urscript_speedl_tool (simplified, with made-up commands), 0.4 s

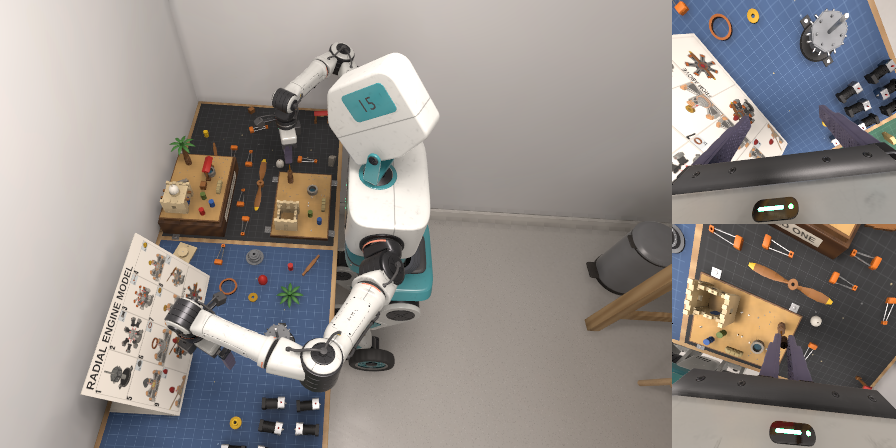R -117 1170 989, -1 100 1, -21 -1 98, 12. L -281 1145 316, 0 100 0, 86 0 -51, 128. Base. Camera 1314, 4 85 53, 100 -4 0

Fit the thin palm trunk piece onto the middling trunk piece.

right: speedl(in_tool([-0.008, -0.011, 0.014, 0.01, 0.00, 0.00]), a=5)
right: rq_move(241)
left: speedl(in_tool([0.000, 0.000, 0.000, 0.00, 0.00, 0.00]), a=5)
left: rq_move(0)
set_base([0.000, 0.000, 0.000])
